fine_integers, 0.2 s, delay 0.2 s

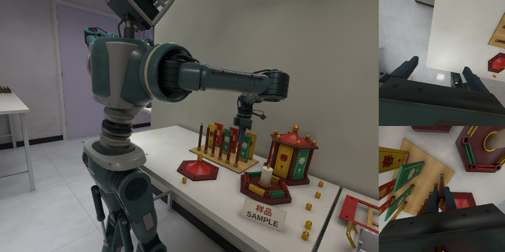R 485 -262 153, 1 0 -100, -70 -71 0, 15. L 379 388 380, 1 -1 -100, 0 -100 1, 110. Base. Camera -366 -702 463, 71 65 -27, 70 -71 9
48498,-26203,15269,-29015,11967,-76,1477,37912,38786,37992,31324,-3,153,11000,0,0,0

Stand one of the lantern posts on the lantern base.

48369,-32824,20847,-28999,11958,-92,0,37872,38794,38037,31323,-2,163,11000,-8,0,-1
